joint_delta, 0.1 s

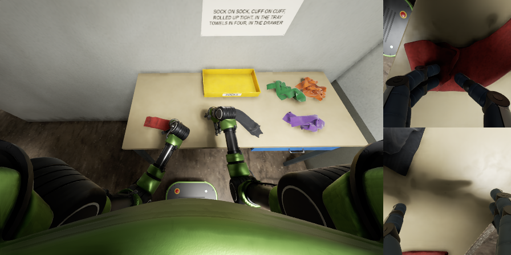R joints -8 1 103 16 -67 156, 524 -131 877, 0 0 -100, -86 -51 0, 126, tips 0 -75 145, 12 74 147, -12 74 147. L joints -28 -6 104 -38 -71 -123, 470 98 853, 10 5 -99, 90 42 11, 22, tips 0 20 146, 12 -20 147, -12 -19 147. Torso joints 688. Base. Head 0 63. Camera 96 0 1674, 45 0 -89, 0 -100 0

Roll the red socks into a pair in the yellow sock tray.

R500500500500500500500t500500500i500500500m500500500 L500500504501496497499t500501500i500500500m500500500 B500500500 E500500
